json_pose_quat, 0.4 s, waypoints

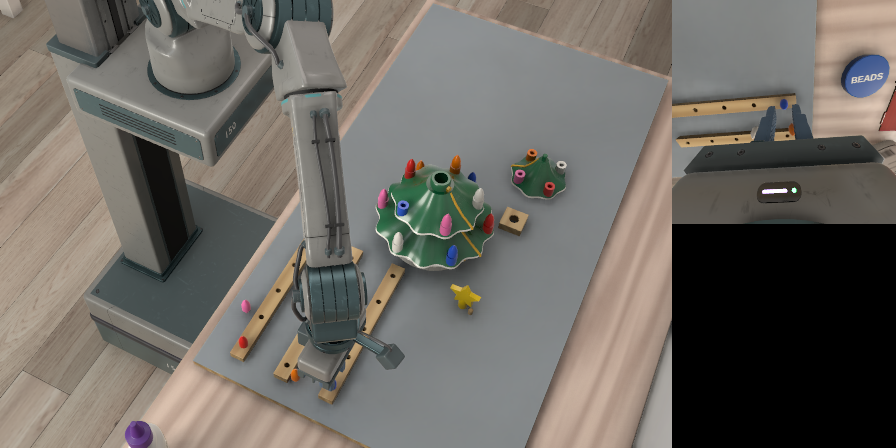R 545 -400 69, 0 0 -100, 0 -100 0, 23. Base. Camera 786 -860 1155, -27 52 -81, 89 46 0
{"arm": {"position": [0.545, -0.400, 0.069], "rotation": [0.001, -1.000, 0.000, 0.002], "gripper": 0.023}, "base": [0.000, 0.000, 0.000]}

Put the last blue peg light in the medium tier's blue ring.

{"arm": {"position": [0.544, -0.400, 0.038]}}
